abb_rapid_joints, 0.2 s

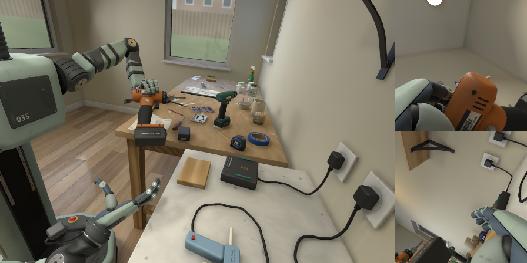R joints 62 47 68 89 -62 -33 12, 479 -90 88, -27 82 50, 95 30 1, 81, tips 13 -31 89, 18 110 90, 3 111 91, -11 111 88. L joints 144 60 -8 133 -69 -12 -102, 429 153 216, 57 -75 -32, -12 31 -94, 33, tips 11 -20 104, 17 -67 107, 4 -65 106, -10 -68 102. Torso joints 657. Camera 691 -425 416, -14 89 -44, 97 20 10
T_ROB_R: MoveAbsJ [61.6,46.9,67.6,88.7,-62.1,-32.8,12.1], vmax, fine, tool0;
T_ROB_R: g_MoveTo 80.6;
T_ROB_R: Set_thumb [13.1,-31.0,89.4];
T_ROB_R: Set_index [17.7,110.3,89.8];
T_ROB_R: Set_middle [3.2,110.9,90.6];
T_ROB_R: Set_ring [-10.7,111.1,87.6];
T_ROB_L: MoveAbsJ [143.7,59.5,-7.9,132.9,-68.7,-11.9,-101.6], vmax, fine, tool0;
T_ROB_L: g_MoveTo 33.3;
T_ROB_L: Set_thumb [11.2,-20.2,103.7];
T_ROB_L: Set_index [17.1,-66.8,107.2];
T_ROB_L: Set_middle [4.2,-65.3,106.1];
T_ROB_L: Set_ring [-10.3,-67.6,102.3];
Set_torso [657.5];

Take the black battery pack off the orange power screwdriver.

T_ROB_R: MoveAbsJ [54.3,41.7,72.5,84.6,-68.9,-33.6,16.9], vmax, fine, tool0;
T_ROB_R: Set_thumb [13.0,-30.9,89.5];
T_ROB_R: Set_index [17.7,110.4,89.7];
T_ROB_R: Set_ring [-10.6,110.5,88.2];
T_ROB_L: MoveAbsJ [137.8,62.4,-1.7,135.0,-68.5,-12.6,-105.8], vmax, fine, tool0;
T_ROB_L: g_MoveTo 18.1;
T_ROB_L: Set_thumb [15.7,-54.6,88.9];
T_ROB_L: Set_index [17.1,-60.7,107.2];
T_ROB_L: Set_middle [4.0,-46.6,99.5];
T_ROB_L: Set_ring [-10.3,-64.6,101.4];
